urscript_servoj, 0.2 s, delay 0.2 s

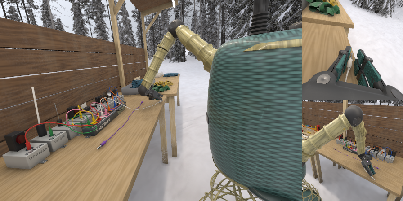R joints 143 35 -5 115 -93 -85 -23, 543 -644 48, -32 -82 -47, -93 36 0, 21. Torso joints 494. Base. Camera 251 591 368, 28 -92 -26, -96 -26 -9
servoj([2.4879, 0.6087, -0.0810, 2.0062, -1.6244, -1.4750, -0.3948])
rq_move(208)
set_torso([0.494])
set_base([0.000, 0.000, 0.0000])

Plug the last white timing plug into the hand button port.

servoj([2.4481, 0.6159, -0.0703, 1.9985, -1.6348, -1.4656, -0.3694])
set_base([0.000, 0.000, -0.0002])
